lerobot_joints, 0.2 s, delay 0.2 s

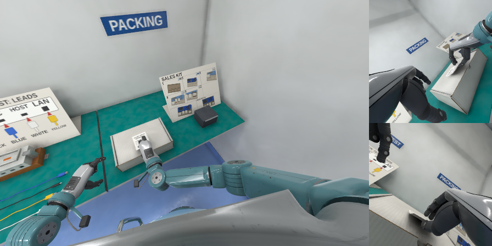R joints 34 0 -88 73 121 63 -70, 461 128 108, 69 29 -67, 68 8 73, 11, tips 15 30 124, 21 55 125, 4 57 125. L joints -36 30 8 128 36 -19 -8, 356 287 137, 51 -13 -85, -82 21 -53, 51, tips 15 -2 124, 15 -92 126, 7 -44 74. Torso joints 404. Base. Head -12 50. Camera 114 -15 656, 63 -13 -77, -20 -98 0
{"right_j1.pos": 34.2, "right_j2.pos": -0.4, "right_j3.pos": -87.7, "right_j4.pos": 73.0, "right_j5.pos": 120.6, "right_j6.pos": 62.6, "right_j7.pos": -69.8, "right_grip.pos": 11, "right_thumb_x.pos": 15.2, "right_thumb_y.pos": 30.2, "right_thumb_z.pos": 123.9, "right_index_x.pos": 20.9, "right_index_y.pos": 55.2, "right_index_z.pos": 125.3, "right_middle_x.pos": 4.5, "right_middle_y.pos": 56.8, "right_middle_z.pos": 124.9, "left_j1.pos": -35.6, "left_j2.pos": 29.8, "left_j3.pos": 8.0, "left_j4.pos": 127.5, "left_j5.pos": 35.8, "left_j6.pos": -18.8, "left_j7.pos": -8.4, "left_grip.pos": 53, "left_thumb_x.pos": 15.2, "left_thumb_y.pos": -2.0, "left_thumb_z.pos": 124.0, "left_index_x.pos": 15.3, "left_index_y.pos": -91.8, "left_index_z.pos": 125.5, "left_middle_x.pos": 6.6, "left_middle_y.pos": -44.0, "left_middle_z.pos": 73.9, "t1.pos": 404.3, "forward.pos": 0.0, "left.pos": 0.0, "turn_left.pos": 0.0, "pan.pos": -11.5, "tilt.pos": 50.3}

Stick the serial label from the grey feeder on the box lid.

{"right_j1.pos": 34.3, "right_j2.pos": -0.3, "right_j3.pos": -87.5, "right_j4.pos": 73.5, "right_j5.pos": 120.9, "right_j6.pos": 62.6, "right_j7.pos": -70.3, "right_grip.pos": 3, "right_thumb_x.pos": 15.1, "right_thumb_y.pos": 36.2, "right_thumb_z.pos": 123.6, "right_index_x.pos": 20.9, "right_index_y.pos": 50.4, "right_index_z.pos": 124.5, "right_middle_x.pos": 4.5, "right_middle_y.pos": 53.9, "right_middle_z.pos": 124.1, "left_j1.pos": -35.6, "left_j2.pos": 29.8, "left_j3.pos": 8.1, "left_j4.pos": 127.5, "left_j5.pos": 35.8, "left_j6.pos": -18.8, "left_j7.pos": -8.4, "left_grip.pos": 53, "left_thumb_x.pos": 15.2, "left_thumb_y.pos": -1.7, "left_thumb_z.pos": 123.9, "left_index_x.pos": 15.3, "left_index_y.pos": -91.5, "left_index_z.pos": 125.5, "left_middle_x.pos": 6.6, "left_middle_y.pos": -44.0, "left_middle_z.pos": 74.0, "t1.pos": 404.3, "forward.pos": 0.1, "left.pos": 0.1, "turn_left.pos": 0.0, "pan.pos": -11.4, "tilt.pos": 50.4}
